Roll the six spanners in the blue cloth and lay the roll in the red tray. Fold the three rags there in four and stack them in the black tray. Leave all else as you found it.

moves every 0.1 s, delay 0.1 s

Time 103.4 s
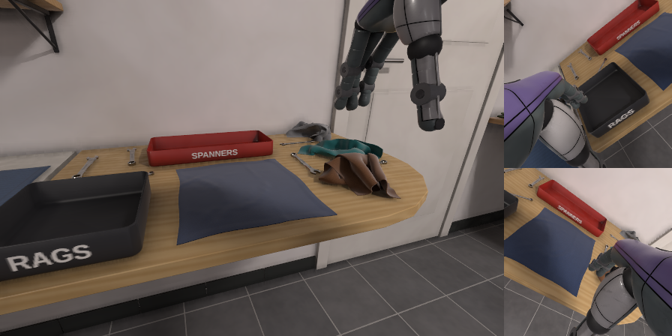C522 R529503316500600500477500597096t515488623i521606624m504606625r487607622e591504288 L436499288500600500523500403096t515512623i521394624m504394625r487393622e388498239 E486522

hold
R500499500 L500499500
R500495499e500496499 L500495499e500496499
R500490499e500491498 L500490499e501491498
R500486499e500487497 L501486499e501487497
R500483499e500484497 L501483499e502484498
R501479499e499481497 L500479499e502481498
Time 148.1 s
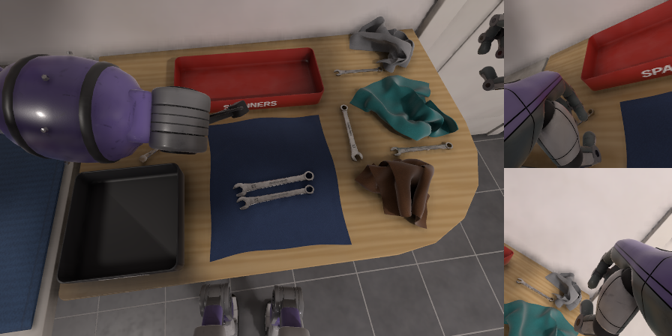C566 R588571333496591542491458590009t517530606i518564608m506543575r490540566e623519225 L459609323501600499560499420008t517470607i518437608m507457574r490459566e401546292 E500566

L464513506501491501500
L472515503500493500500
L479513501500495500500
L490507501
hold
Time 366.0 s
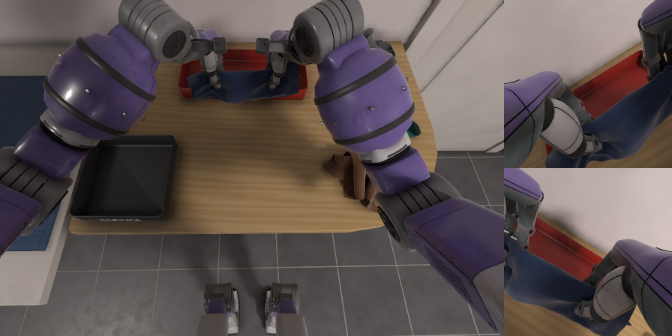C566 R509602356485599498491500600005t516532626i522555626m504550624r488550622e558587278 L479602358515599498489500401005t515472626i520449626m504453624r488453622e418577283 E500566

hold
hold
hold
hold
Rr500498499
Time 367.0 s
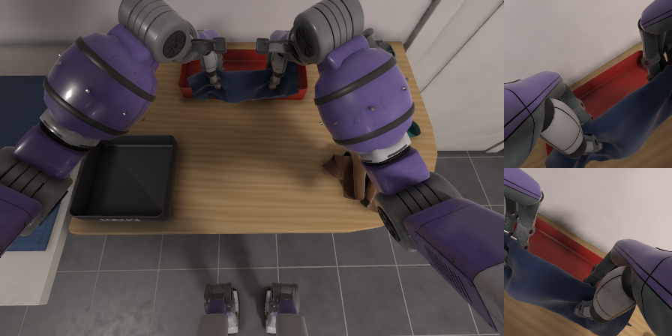C566 R509602356485599498491500600004t515532625i522554626m504548624r488549621e558587278 L479602358515599498489500401005t515472626i520450626m504453624r488453622e418577283 E500566

hold
hold
R500499501 L500499501
R499500505 L500500505
R499500510e504494508 L499500510
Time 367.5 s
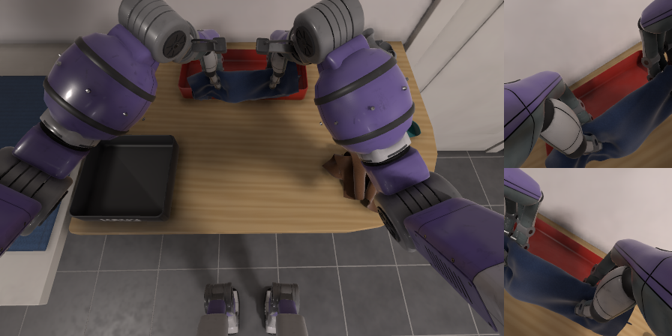C566 R509602356485599499491500600003t515533625i522554626m504549624r488549621e558587278 L479602358515599498489500401005t515472626i520450626m504453624r488453622e418577283 E500566

R498502516e507489514 L498502517
R498503521 L498503522
R498504523 L498504522
R497505522 L498505522
R497506520501499501500e498490512 L497507521
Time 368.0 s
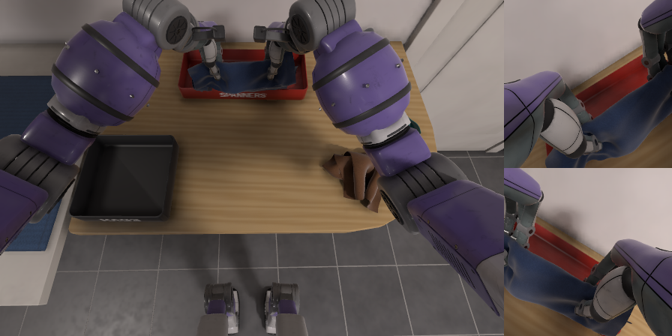C566 R508604367485599498491501600003t516533625i522554626m504549624r488549621e557582285 L478604369515599498489499401005t515472626i520450626m504453624r488453622e422575288 E500566

R498508520e503488513 L498508520
R498510519e500489512 L498510519
R497513518 L498513518
R497514517 L498515517
R498516516 L498516515
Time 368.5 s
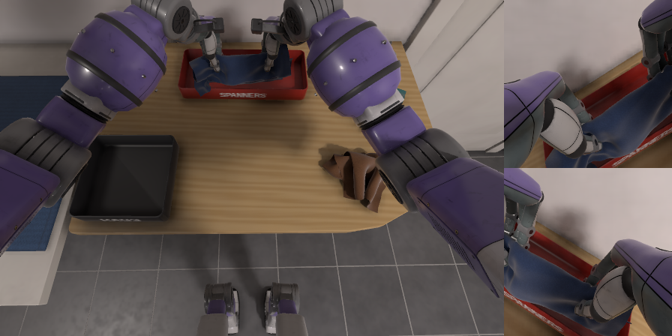C566 R507610377484599498491500600003t516533625i522554626m504549624r488549621e556577291 L476611379515599498489499401005t515472626i520450626m504453624r488453622e427573292 E500566

R499517514 L499517514
R499518511 L499518512
R499519511 L500520511
R499520511 L499520511
R500519511 L500519511
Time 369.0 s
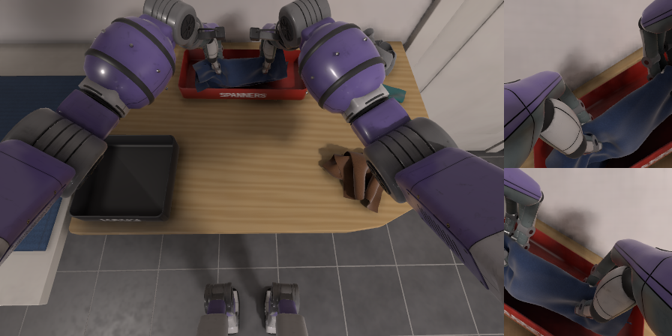C566 R506619383484599498491500600003t516533625i522554626m504549624r488549621e551575294 L476620385515599498489499401005t515472626i520450626m504453624r488453622e433572295 E500566

R500519512 L500519513
R500517515 L501517515
R499515516 L500515516
R499510514 L500511514
R500507510 L500507510
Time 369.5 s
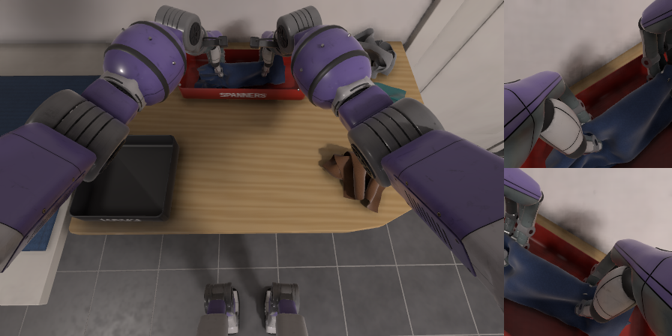C566 R506628391484599498490500600003t516533625i522555626m504549624r488549621e543568299 L476629393515599498489499401005t515472626i520450626m504453624r488453622e443566301 E500566

R500503506i498486495 L500502506
hold
L500500500
hold
hold
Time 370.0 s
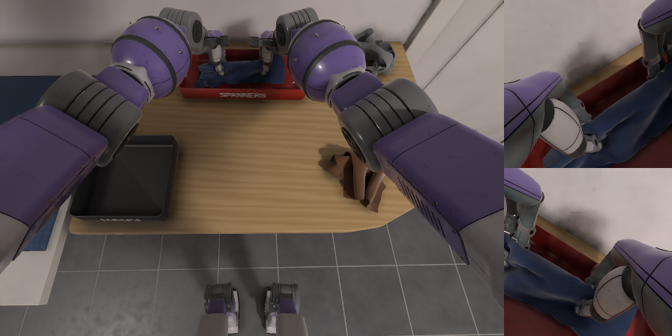C566 R506630393484599499490500600003t516534625i520555627m504549624r488549621e541566300 L476630395515599498489500401005t515471625i520450626m504453624r488453622e446565302 E500566

hold
hold
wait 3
Rt500512496i500494498m500505501r499507502 Lt501486496i501504498m500495501r499493501
R500500499t499490500i501516501m499522503r499524503 Lt500506500i502481503m499475504r498474503
Rt499471500i501532500m499540503r499534502 L500500500t500524500i501464501m499459502r498464501
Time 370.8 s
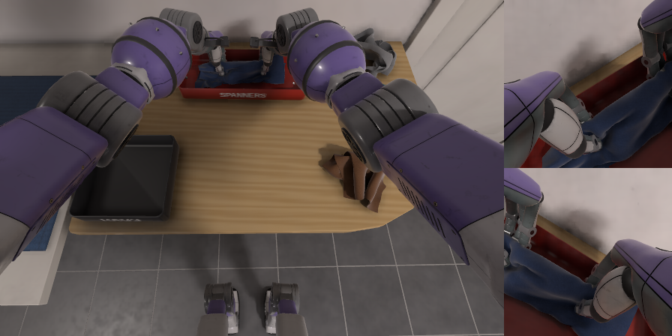C566 R506630393484599499490500600019t515530625i521565628m503563626r487565624e541566300 L476631395515599498489500401020t515472625i522438628m504437628r486435625e446565302 E500566

Rt499466500i500528499m500531501r500533499 Lt500530499i499466499m500468499r500467498
Ri500522497m501518498r501520498 Li499477497m501482498r502481497
Rt500491499i500509498m501509498r501510498 Lm501486498r502490498
Ri500504499 Lm500488498
Rm500505500 Lt499500500m500490498
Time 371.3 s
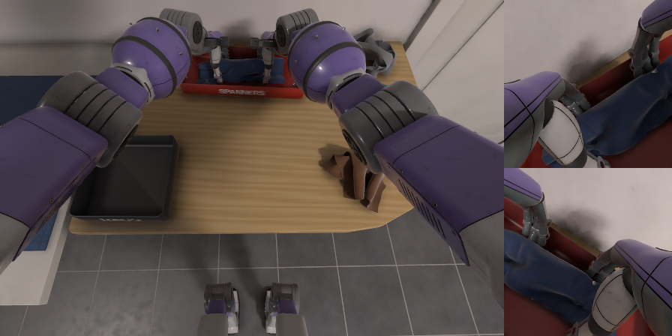C566 R506630393484599499490500600075t515501625i521592625m504591625r487592622e541567300 L476631395515599498489500401077t515499624i521408625m504407625r488408622e446565302 E500566

Rm500503500 Lm500494498
Rm500501500 Lm500496499
Rm500499500
L500500500m499498500
Lm499499501
R500501500 Lm499500501
Lm500501501
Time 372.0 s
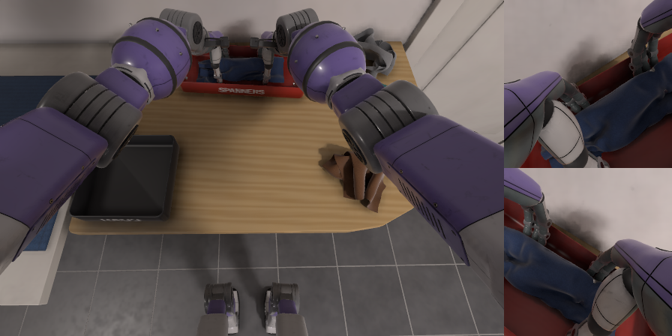C566 R506630393484599499490500600076t515501625i521592625m504593625r488593622e541567300 L476631395515599498489500401078t514499624i521408625m504404625r488407622e446565302 E500566

L500501499t501500500m500502501
R500500499 Lm500503500
hold
hold
R500501500
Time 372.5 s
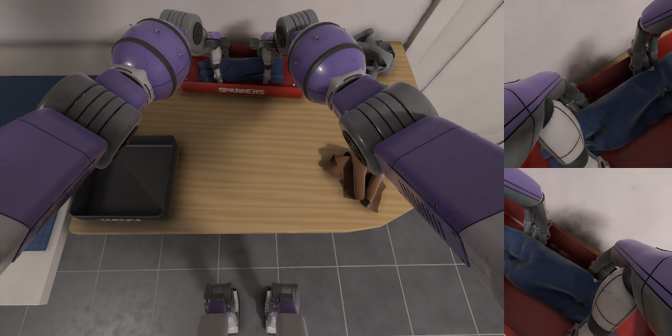C566 R506630392484599499490500600076t515501625i521592625m504592625r488593622e541567300 L476631394515599498489500401076t515499624i521408625m504407625r488407622e446565302 E500566

L500501499
R500500499
hold
hold
R500501500
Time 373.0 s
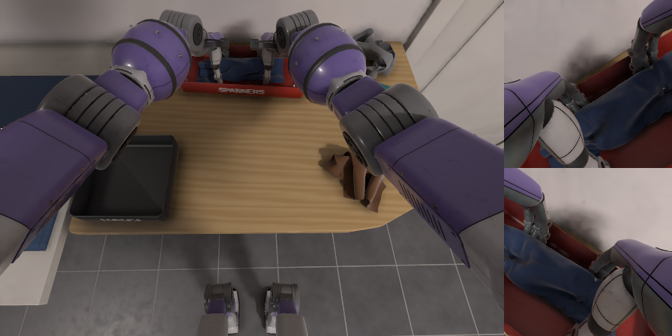C566 R506630392484599499490500600076t515501625i521592625m504592625r488593622e542567300 L476631394515599498489500401076t515499624i521408625m504407625r488407622e445565301 E500566

L499500499
hold
R500500499 L500501499
hold
R500501499
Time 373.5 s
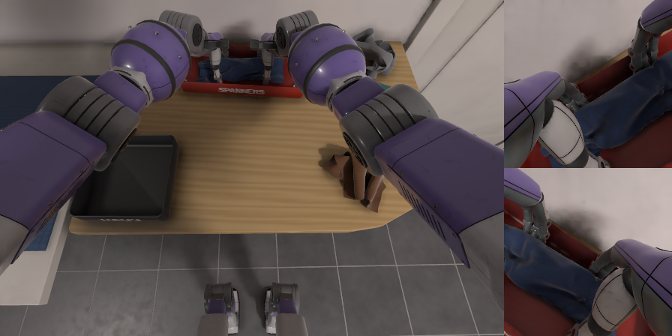C566 R506630392484599499490500600076t515501625i521592625m504592625r488593622e542568299 L476631394515599498489500401076t515499624i521408625m504407625r488407622e445566301 E500566

hold
hold
L500501499
hold
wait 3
R500494500 L500494500
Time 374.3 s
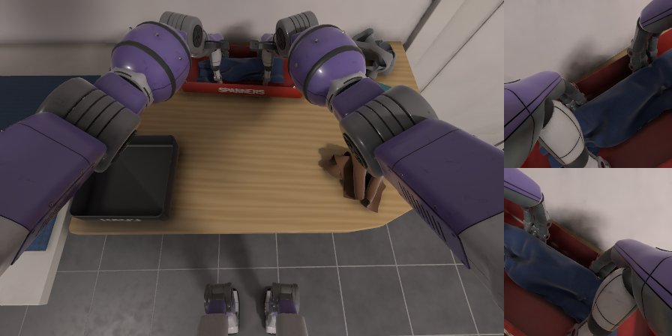C566 R506631392484599499490500600076t515501625i521592625m504592625r488593622e542568299 L476632393515599498489500401076t515499624i521408625m504407625r488407622e445566301 E500566

R500488499 L500487500
R501480498 L499480499
R500476498 L500476498
R500472497 L500472497
R500472495 L500472495
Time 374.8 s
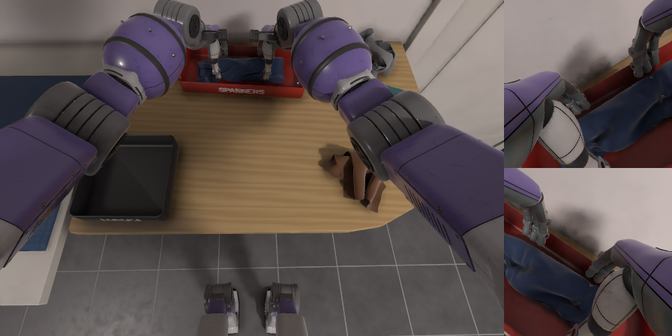C566 R506621391484599499490499600076t515501625i521592625m504592625r488593622e546570298 L476622393515599498489500401076t515499624i521408625m504407625r488407622e439567300 E500566

R500474493 L500473493e483500497
R500476490 L500476490e483500497
R500480485 L500479486
R500481482 L500481482
R500488482e512506494 L500488482
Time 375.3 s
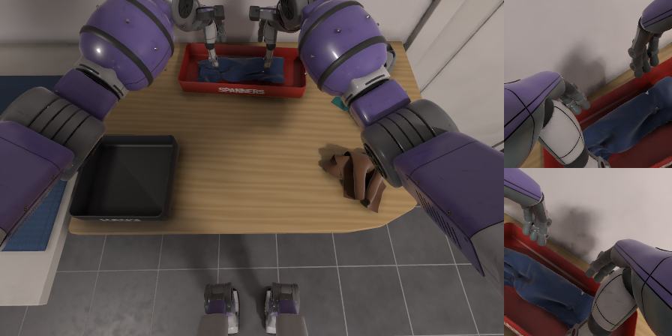C566 R506608385484599499491499600076t515501625i521592625m504592625r488593622e552573295 L476609387515599498489500401076t515499624i521408625m504407625r488407622e430568297 E500566

R500491485 L500492485
R500496491 L500497491
R500499497499500500500
L500500500
hold
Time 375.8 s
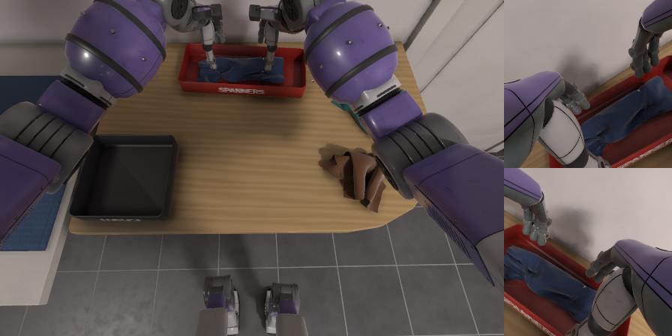C566 R506605380484599499491500600076t515501625i521592625m504592625r488593622e555574294 L476606382515599498489500401076t515499624i521408625m504407625r488407622e428570295 E500566

hold
hold
B500498500
B501492500
B502485500
B503477499
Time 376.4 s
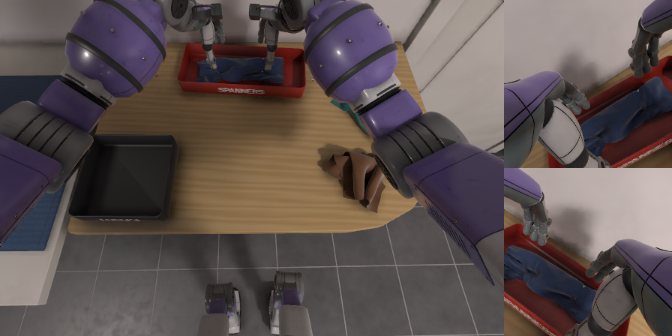C566 R506605380484599499491500600076t515501625i521592625m504592625r488593622e556574294 L476606382516599498489500401076t515499624i521408625m504407625r488407622e429570295 E500566

L502500500 B504472499
B505468499
B505468499
B504471499
B503476500
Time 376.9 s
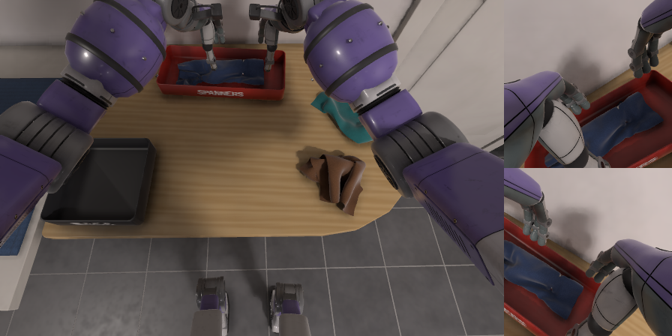C566 R506605380484599499490500600076t515501625i521592625m504592625r488593622e556574294 L476606382515599498489500401076t515499624i521408625m504407625r488407622e429570295 E500566

B502483500
B501491500
hold
hold
hold
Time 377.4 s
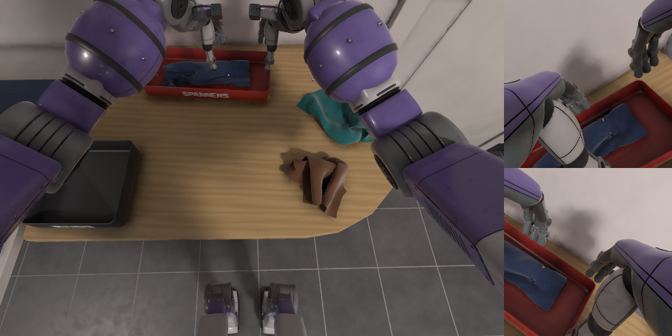C566 R506605380484599498490500600076t515501625i521592625m504592625r488593622e554574294 L476606382515599498489500401076t515499624i521408625m504407625r488407622e427570295 E500566

hold
hold
hold
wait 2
Lt500502500i499498500m500508499r500502500
Lt500506500i498493500m501530489r500521496
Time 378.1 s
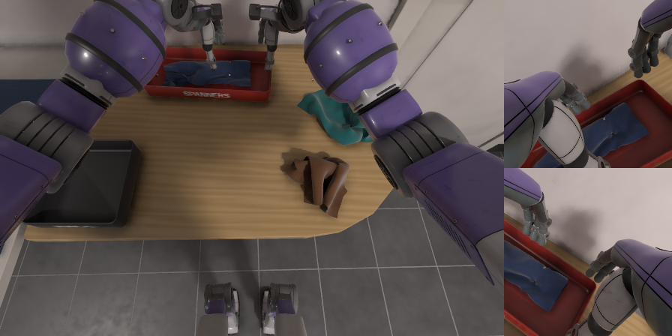C566 R506605380484599499490500600076t515501625i521592625m504592625r488593622e554574294 L476606382515599498489500401076t515499624i521408625m504407625r488407622e428570295 E500566

Lt500511500i496489499m502542471r501541480
Lt500511499i495490498m502536458r502545457
Lm503518468r501528456
Lm501505481
Lm500501491r501502490
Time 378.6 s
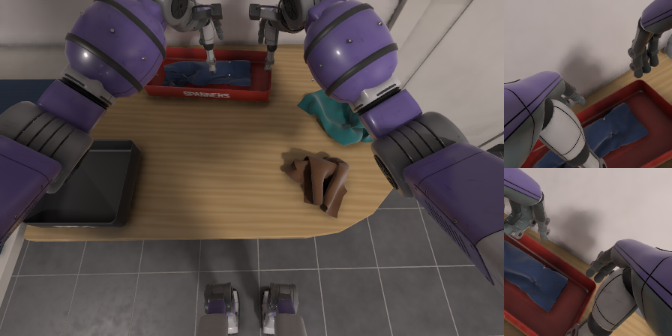C566 R506605380484599499490500600076t515501625i521592625m504592625r488593622e554574294 L476606382515599498489500401071t515512623i515395624m506456579r489460573e428570295 E500566

Lr501500494
Lr501499495
hold
Rt500498500i499503500m500492499r500497500 Lr500500499
Rt500494500i497508500m500469487r500480495
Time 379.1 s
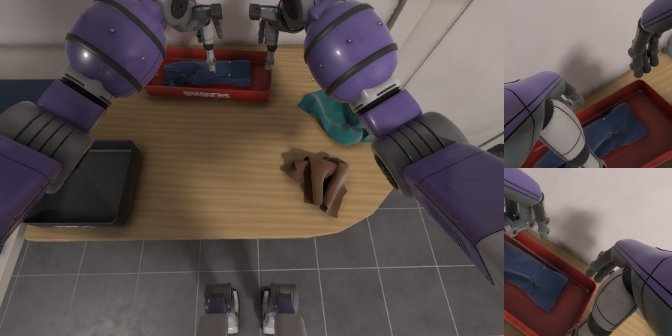C566 R506605380484599499490500600076t515501625i521592625m504592625r488593622e554574294 L476606382515599498489500401072t515512623i515394624m506456574r490459566e428570295 E500566

Rt500490499i495511499m501458469r501455477
Rt500490498i495509498m502465457r502454454
Rm502483468r503474453
Rm501495485
Rm500499493
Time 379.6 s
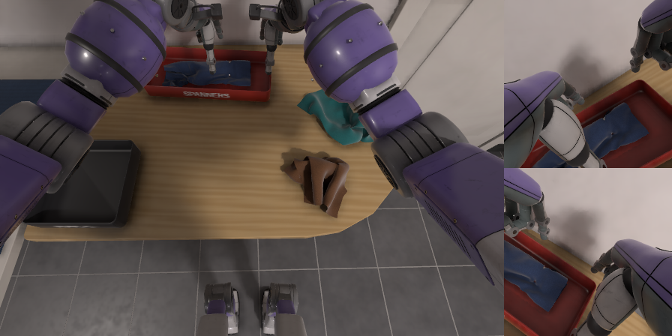C566 R506605380484599499491500600070t515489623i515605624m506544580r490540572e554574294 L476606382515599498489500401072t515512623i515394624m506456574r490460566e428570295 E500566

Rr500500497
Rm500500497
hold
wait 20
R500497500 L500497500
R500488501501500500500e494492497 L500488501501500500500e507494497
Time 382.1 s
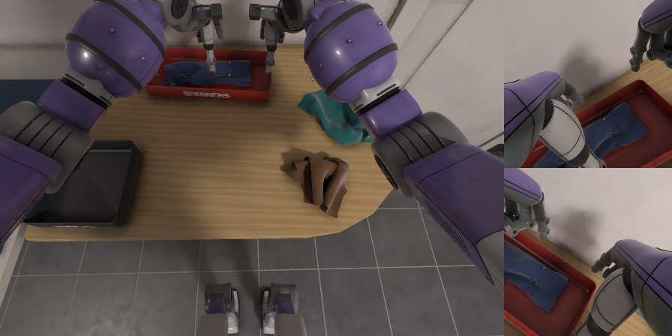C566 R506605380484599498490500600071t515488623i515606624m506543574r490540566e554574294 L476606382515599498489500401072t515512623i515394624m506456574r490460566e428569295 E500566

R500477502e489481495 L500476502e513485495
R499469502501500500500e487473494 L500468502502500500500e514476494
R500471500501500500500e488473494 L500471500e513475494
R500473500e489472493 L500473500e513474494
R501478499e489470493 L500478500e514472493
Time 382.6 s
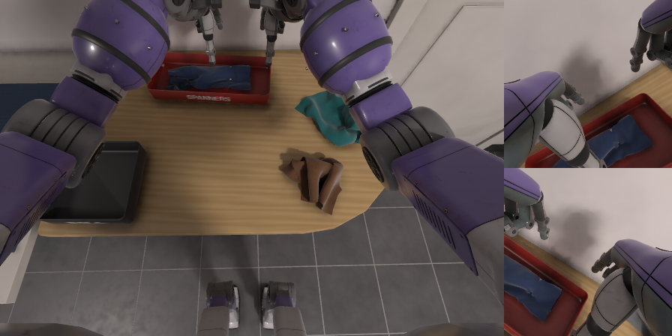C566 R506602387484599501490497600071t515488623i515606624m506543574r490540566e549573297 L476602389516599500489502401072t515512623i515394624m506456574r490460566e434570298 E500566

R500486498499500500500e488470492 L500487499499500500500e515473492
R500497498498500500500e488473491 L500498498498500500500e516476491
R499506498e490486494 L500506497e512489494
R500508498499500499500e496499497 L500507498e505500497
hold
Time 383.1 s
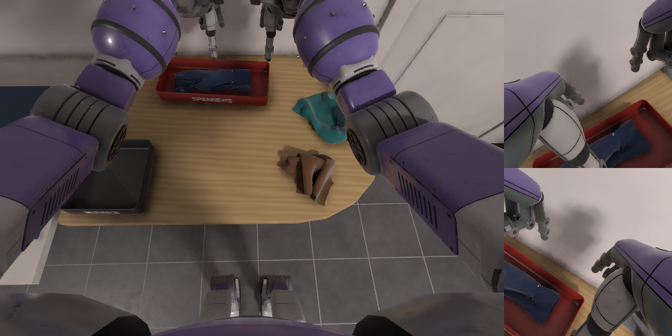C566 R506610393484599498490501600071t515488623i515606623m506543574r490540566e544572300 L476611395516599497489499401072t515512623i515394624m506456574r490460566e440570301 E500566

hold
hold
hold
hold
R505499491t500510502i500489502e511507495 L504500491t500496501i500511502
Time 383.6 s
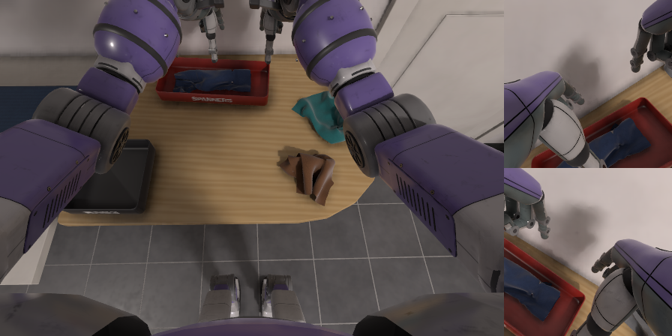C566 R506608392484599499490500600070t515489623i515605624m506543574r490540566e544572300 L476609394516599498489500401071t515512623i515395624m506456574r490460566e440570301 E500566

R510501481500501500500t500516502i500483502e523513488 L509502482t500490501i500517502
R516504468t500516501i500484501e532520480 L515504470499500500500t500489501i500516501e488516485
R520504460499501500500t500511500i500488500e533523472 L519504463499501500500t500487500i500512500e486517482
R523507455t500510500i500488500 L521507459t500488500i500511500e491520478
R524507455499501500500t500513500i500488500 L522508459t500488500i500512500e496521477
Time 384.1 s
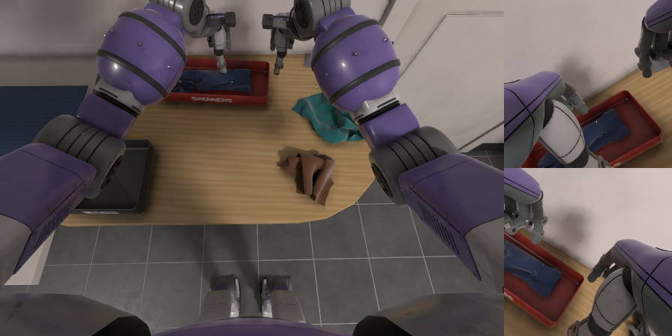C566 R516611373485599499492500600036t515511625i515580625m506543574r490540566e559582288 L485612377516599498488500401040t515493624i515419626m506456574r490460566e436579293 E500566

R525508455499501499500t500512500i500488500 L523508459499501499500t500488500i500512500
R525509456t500509500i500495500 L523509460t500489500i500507500
R525509457499501499500t500508500i500495500 L523508461t500490500i500506500
R525510458t500500499i500496499 L523509461499501500500t500491500i500504500
R527510458499501500500t501505498i501489498m500500498r500500498 L524510460t500499499i500506499r500500499
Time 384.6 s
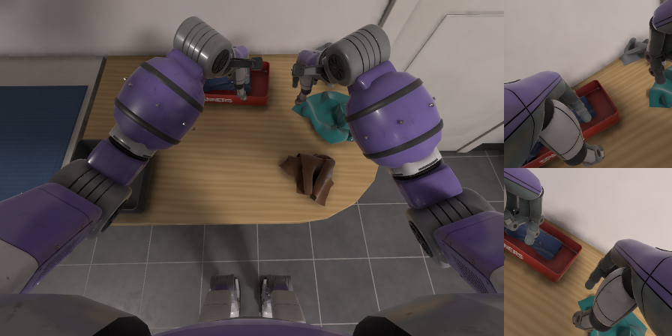C566 R529615350486599499494501600019t515522624i515569625m506543574r490540566e573590268 L497616356516599497487499401019t515477624i515431626m506457574r490460566e436589280 E500566

R527510458499501500500t501501500i500499500m500501500r501500500 L524510461t499500500i500501500r500500499e505512480
R526511459t500507499i500497499m500500499r500500499 L524511462t500499500i500501500e499507487
R526512459499501500500t500499501i499503501m500500501r500500501 L524512462t501492499i501506499m500500499r500500499e499506487
R527513460t500501500i500499500 L524513463t500498500i500499500m500500501r500500501
R527513460500501500500t501506499i501493499m500500499r500500499 L525512463t500499500i500498500m500500501r500500501
